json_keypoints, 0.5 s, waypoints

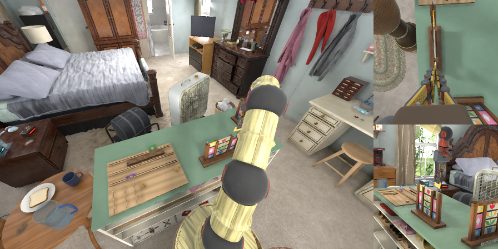R 350 -570 292, 4 15 -99, 97 -26 0, 3. Base. Camera 39 131 954, 56 -45 -69, -63 -78 0
{"arm": {"points": [345.8, -587.7, 410.3, 339.2, -566.8, 291.7, 361.5, -572.8, 291.7]}, "base": [0.0, 0.0, 0.000]}

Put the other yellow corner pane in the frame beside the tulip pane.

{"arm": {"points": [345.8, -586.3, 395.0, 340.7, -566.5, 276.4, 360.3, -571.7, 276.4]}, "base": [0.7, 0.2, 0.000]}
